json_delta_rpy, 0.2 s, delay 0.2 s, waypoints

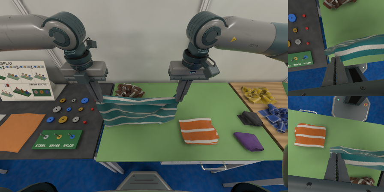R 434 -151 1118, 0 0 -100, -1 100 0, 3. L 431 193 1118, 1 0 -100, 1 -100 0, 3. Base. Head 0 48. Camera 134 0 1467, 67 0 -75, 0 -100 0

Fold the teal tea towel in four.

{"right": {"position": {"x": -28.8, "y": 0.1, "z": -10.7}, "rotation": {"roll": 0.0, "pitch": 0.3, "yaw": -0.4}, "grip": 0.05}, "left": {"position": {"x": -28.8, "y": 0.2, "z": -10.8}, "rotation": {"roll": -0.3, "pitch": 0.7, "yaw": 0.0}, "grip": 0.05}, "base": {"forward": 0.0, "left": -0.3, "turn_left": 0.0}, "head": {"pan": 0.2, "tilt": 0.0}}
